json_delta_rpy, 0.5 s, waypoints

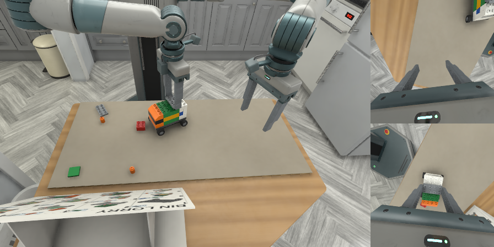R 524 116 123, 0 1 -100, 91 42 0, 63. L 651 368 158, 0 0 -100, -90 -43 0, 90. Base. Camera 1064 92 594, -67 9 -74, 8 100 5

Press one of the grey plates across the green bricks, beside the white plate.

{"right": {"position": {"x": -0.1, "y": -2.0, "z": -27.4}, "rotation": {"roll": -0.5, "pitch": 0.1, "yaw": 0.2}, "grip": 0.41}, "left": {"position": {"x": 0.1, "y": 0.1, "z": 0.0}, "rotation": {"roll": 0.0, "pitch": 0.1, "yaw": 0.0}}}
